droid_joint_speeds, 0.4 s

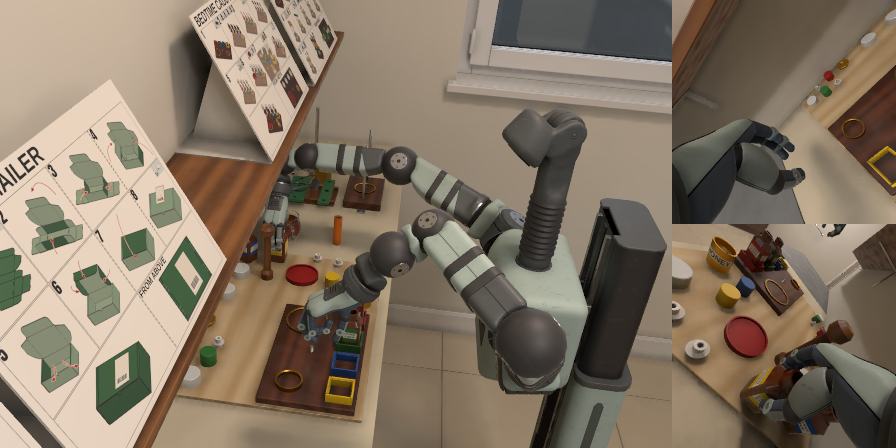R joints 115 26 31 41 17 -82 -111, 608 -270 62, -1 0 -100, 4 100 -1, 35, tips 13 13 104, 20 60 105, 6 60 105, -8 34 52. L joints 170 49 54 117 79 -22 -25, 419 264 230, -1 0 -100, -100 -9 1, 22, tips 13 -22 104, 20 -57 105, 5 -56 106, -9 -34 55. Torso joints 534. Base. Camera 320 1165 977, 9 -86 -51, -99 -14 6

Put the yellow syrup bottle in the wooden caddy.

[0.49, 0.20, 0.03, 0.83, 0.20, 0.38, 0.04, 0.75, 0.000, 0.005, -0.001, 0.000, 0.000, 0.000, 0.000, 0.000, 0.000, 0.000, 0.000, -0.004, 0.00, 0.00, 0.00, 0.00, 0.00, 0.00, 0.00, 0.73, 0.000, 0.000, 0.000, 0.000, 0.000, 0.000, 0.000, 0.000, 0.000, 0.000, 0.000, 0.000, 0.000, 0.000, 0.000, 0.000]
